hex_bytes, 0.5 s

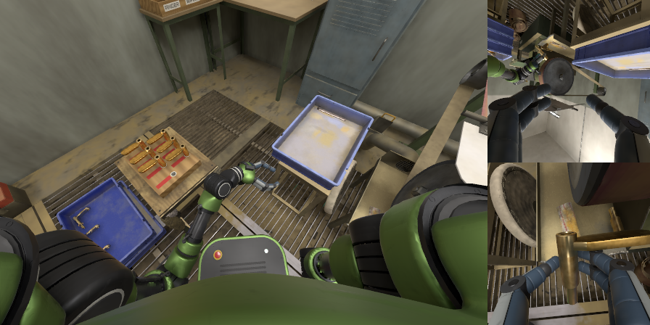R 613 795 114, 38 83 41, 74 -1 -67, 21, tips 0 -20 145, 12 19 146, -12 19 146. L 119 592 300, 94 35 1, -2 3 100, 51, tips 0 35 146, 12 -34 146, -12 -34 147. Base. Head -4 58. Camera 1284, 0 85 53, 100 0 0

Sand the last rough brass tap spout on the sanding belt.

800800800800800800F3E80080080080080080080080080080080080080080080097A800800800800800800800800800800800800800800
